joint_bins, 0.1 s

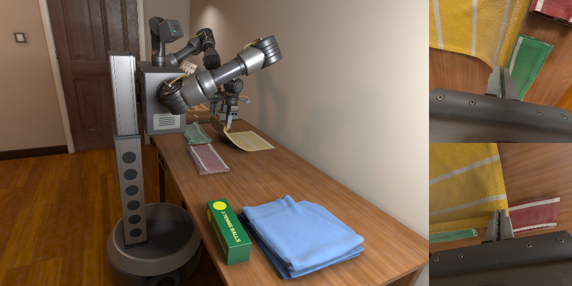R joints 121 16 -109 131 -61 18 27, 371 -110 915, -5 1 -100, -5 -100 -1, 3. L joints 123 13 -111 131 -59 17 -64, 374 101 916, -1 -1 -100, -100 1 1, 6. Torso joints 622. Base. Camera -164 -1191 1353, 36 84 -41, 93 -37 6

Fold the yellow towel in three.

127 128 124 130 133 127 129 2 125 127 127 129 129 127 129 16 128 128 128 128
